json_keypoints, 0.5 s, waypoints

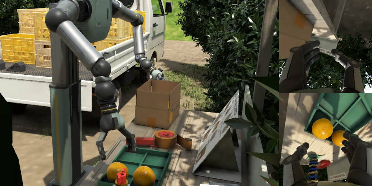R 498 -700 133, 29 -19 -94, 73 67 9, 93, tips 0 -56 145, 23 55 147, 0 55 147, -23 55 147. L 456 326 128, 77 -44 -46, 39 90 -21, 32, tips 0 25 144, 23 -23 146, 0 -24 147, -23 -24 146. Base. Camera 892 -1725 683, -28 92 -28, 95 30 3
{"right": {"points": [463.1, -677.2, 245.9, 456.7, -737.8, 128.1, 539.9, -661.7, 138.8], "thumb": [0.0, -56.4, 145.0], "index": [23.0, 54.8, 146.7], "middle": [0.0, 54.6, 147.1], "ring": [-23.0, 54.6, 146.6]}, "left": {"points": [363.0, 379.5, 182.9, 465.5, 349.6, 122.3, 445.6, 303.4, 133.4], "thumb": [0.0, 25.3, 144.5], "index": [23.0, -23.4, 146.2], "middle": [0.0, -24.0, 146.6], "ring": [-23.0, -24.3, 146.2]}, "base": [0.0, 0.0, 0.000]}

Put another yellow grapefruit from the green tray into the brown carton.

{"right": {"points": [460.0, -676.9, 244.1, 453.2, -739.0, 126.9, 537.6, -663.2, 137.1], "thumb": [0.0, -57.4, 145.0], "index": [23.0, 55.1, 146.7], "middle": [0.0, 54.9, 147.0], "ring": [-23.0, 55.1, 146.5]}, "left": {"points": [363.5, 380.1, 182.4, 466.0, 350.4, 121.8, 445.9, 303.7, 133.0], "thumb": [0.0, 25.1, 144.7], "index": [23.0, -23.5, 146.2], "middle": [0.0, -24.1, 146.5], "ring": [-23.0, -24.4, 146.1]}, "base": [-0.1, -0.1, 0.000]}
